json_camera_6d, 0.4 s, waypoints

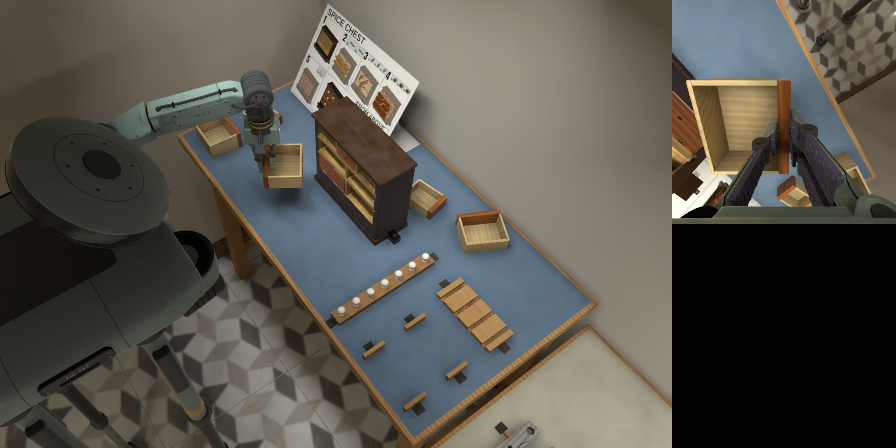R -181 -161 1567, 0 57 82, -100 1 -1, 12. Base. Camera 1339, 0 -58 -82
{"arm": {"position": [-0.181, -0.161, 1.567], "rotation": [0.017, 0.818, -0.574, -1.000, 0.012, -0.013], "gripper": 0.012}, "base": [0.000, 0.000, 0.000]}

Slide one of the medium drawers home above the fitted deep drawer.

{"arm": {"position": [-0.126, -0.129, 1.517], "rotation": [0.508, 0.702, -0.498, -0.861, 0.415, -0.294], "gripper": 0.000}, "base": [0.000, 0.000, 0.000]}
